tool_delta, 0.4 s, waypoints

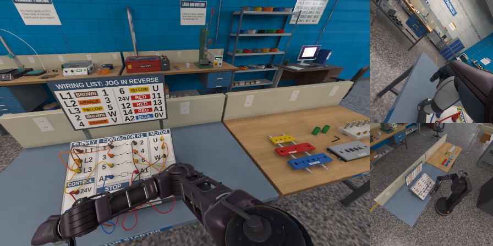R -382 519 130, -29 95 8, -95 -28 -14, 33, tips 12 8 105, 13 70 106, 5 37 63, -8 34 55, -18 33 50. Base. Head -43 35. Camera 668, 0 58 82, 100 0 0

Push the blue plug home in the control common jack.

R581462516490516487501t500500500i500500500m500500500r500501501l500500499 B500500500 E501500
